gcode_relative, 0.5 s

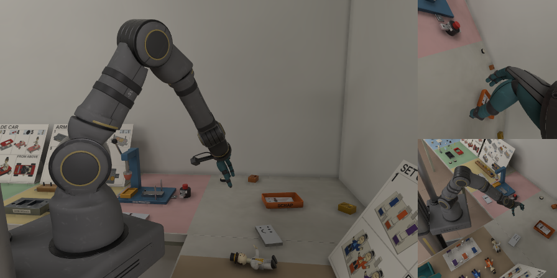R 529 -94 135, 20 -26 -94, 90 42 8, 67, tips 12 -1 104, 18 79 105, 3 79 105. Base. Camera -267 -475 443, 85 49 -19, 49 -87 -2

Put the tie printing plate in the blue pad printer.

G91 G1 X-3.7 Y2.1 Z2.3 A-0.1 B-0.1 C0.0 S67.0
M100 (base) -95.5 49.8 0.1
